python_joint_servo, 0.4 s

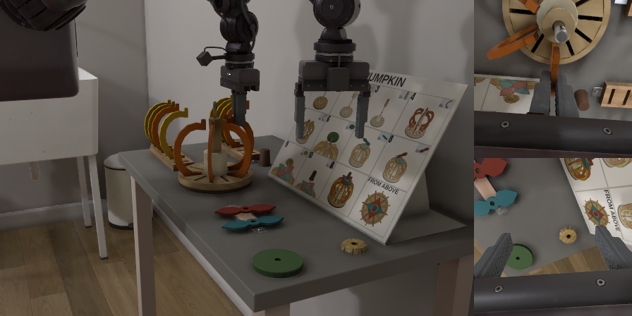R joints 127 46 -136 94 -71 24 -117, 515 -318 942, -1 0 -100, 93 -38 -1, 95. L joints 108 9 -113 86 -71 19 165, 497 7 901, 0 0 -100, 2 100 0, 5. Torso joints 677. Base. Camera -16 -1044 1146, 42 87 -28, 90 -44 0
right.servo_j([2.223, 0.808, -2.374, 1.640, -1.240, 0.414, -2.034])
right.gripper.move(0.095)
left.servo_j([1.888, 0.157, -1.976, 1.500, -1.235, 0.332, 2.887])
left.gripper.move(0.005)
torso.move(0.677)
base.move(0.000, 0.000, 0.000)

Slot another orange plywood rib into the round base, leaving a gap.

left.servo_j([1.877, 0.154, -1.980, 1.494, -1.229, 0.324, 2.884])
left.gripper.move(0.000)
